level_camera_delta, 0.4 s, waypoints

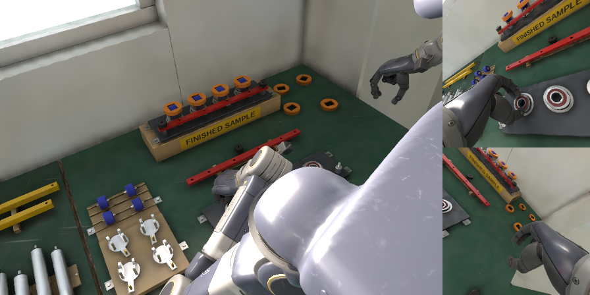R 419 608 832, 0 100 0, -70 0 71, 35, tips 15 22 124, 23 72 126, 6 72 125, -10 40 66, -22 39 59. L -21 712 567, 0 100 0, 76 0 -65, 29, tips 16 -26 123, 23 -68 125, 6 -72 124, -10 -40 65, -21 -39 58. Base. Camera 760, -6 68 73, 100 8 0

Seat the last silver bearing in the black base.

R500500500500500500501t500500500i501501501m500500500r500500500l500500500 L501509500501499500491t500492499i499505499m500507499r500500500l500500499 B500500500
